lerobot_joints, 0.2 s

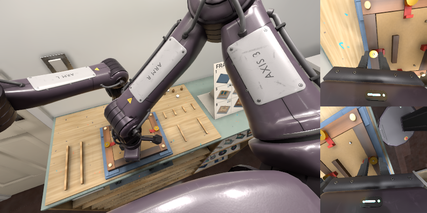R joints 120 1 -129 118 -44 11 -51, 339 -6 82, 0 -1 -100, -95 32 0, 28. L joints 96 5 -111 73 -71 11 58, 519 -5 82, 0 0 -100, -98 19 0, 27. Torso joints 817. Base. Camera 128 -27 632, 58 -22 -78, -35 -94 0
{"right_j1.pos": 119.9, "right_j2.pos": 0.6, "right_j3.pos": -129.2, "right_j4.pos": 117.8, "right_j5.pos": -43.8, "right_j6.pos": 10.7, "right_j7.pos": -50.6, "right_grip.pos": 25, "left_j1.pos": 95.7, "left_j2.pos": 4.6, "left_j3.pos": -111.2, "left_j4.pos": 73.2, "left_j5.pos": -71.4, "left_j6.pos": 11.2, "left_j7.pos": 58.3, "left_grip.pos": 25, "t1.pos": 817.0, "forward.pos": 0.0, "left.pos": 0.0, "turn_left.pos": 0.0}

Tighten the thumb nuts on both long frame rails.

{"right_j1.pos": 123.0, "right_j2.pos": -2.5, "right_j3.pos": -132.4, "right_j4.pos": 118.0, "right_j5.pos": -38.5, "right_j6.pos": 11.8, "right_j7.pos": -76.5, "right_grip.pos": 25, "left_j1.pos": 94.6, "left_j2.pos": 4.6, "left_j3.pos": -109.9, "left_j4.pos": 72.4, "left_j5.pos": -72.5, "left_j6.pos": 10.1, "left_j7.pos": 85.4, "left_grip.pos": 25, "t1.pos": 818.5, "forward.pos": 0.1, "left.pos": -0.1, "turn_left.pos": 0.0}
